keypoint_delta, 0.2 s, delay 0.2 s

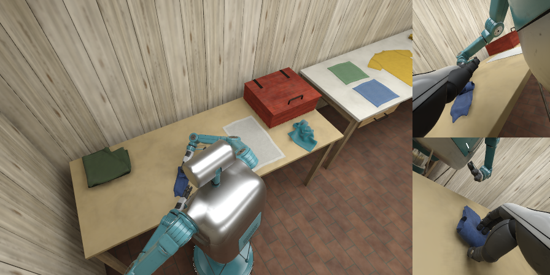R -190 1471 883, -18 90 -39, -40 -43 -81, 41, tips 15 19 125, 21 74 126, 4 75 126. L -154 1444 627, 38 85 35, -11 42 -90, 29, tips 56 -104 74, 27 -144 96, 4 -153 102. Base. Camera 2299, -3 78 62, 100 4 0

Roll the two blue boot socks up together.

R505504508486489476503504509t501510500i500489500m500490500 L500500500501498504499502496t499500500i500500500m500500500 B500500500
